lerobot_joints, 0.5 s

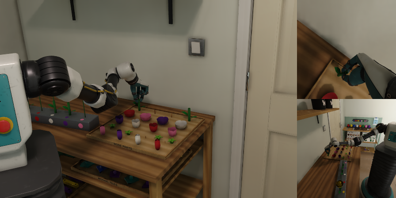R joints 44 35 49 4 -65 35, 549 -630 71, 0 0 -100, 60 -80 0, 5, tips 15 35 124, 24 53 126, 7 58 125, -9 40 66, -21 39 60. Torso joints 380. Base. Camera -948 -135 693, 87 -32 -37, -36 -93 -5
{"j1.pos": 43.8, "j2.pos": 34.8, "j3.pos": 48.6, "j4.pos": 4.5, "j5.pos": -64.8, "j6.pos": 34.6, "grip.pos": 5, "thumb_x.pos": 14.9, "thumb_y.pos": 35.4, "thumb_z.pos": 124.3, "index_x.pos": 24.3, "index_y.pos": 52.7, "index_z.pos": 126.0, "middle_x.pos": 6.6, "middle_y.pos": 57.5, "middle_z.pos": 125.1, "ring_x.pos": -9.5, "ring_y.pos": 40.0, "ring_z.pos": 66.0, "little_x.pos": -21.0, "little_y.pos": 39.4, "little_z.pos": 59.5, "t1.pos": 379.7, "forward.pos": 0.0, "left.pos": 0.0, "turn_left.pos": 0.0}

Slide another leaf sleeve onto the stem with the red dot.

{"j1.pos": 44.4, "j2.pos": 35.6, "j3.pos": 52.1, "j4.pos": 5.0, "j5.pos": -68.7, "j6.pos": 34.1, "grip.pos": 0, "thumb_x.pos": 15.1, "thumb_y.pos": 43.2, "thumb_z.pos": 122.5, "index_x.pos": 23.2, "index_y.pos": 53.9, "index_z.pos": 124.8, "middle_x.pos": 6.6, "middle_y.pos": 53.4, "middle_z.pos": 124.8, "ring_x.pos": -9.4, "ring_y.pos": 40.0, "ring_z.pos": 61.3, "little_x.pos": -21.0, "little_y.pos": 39.4, "little_z.pos": 56.2, "t1.pos": 379.8, "forward.pos": 0.0, "left.pos": 0.0, "turn_left.pos": 0.0}
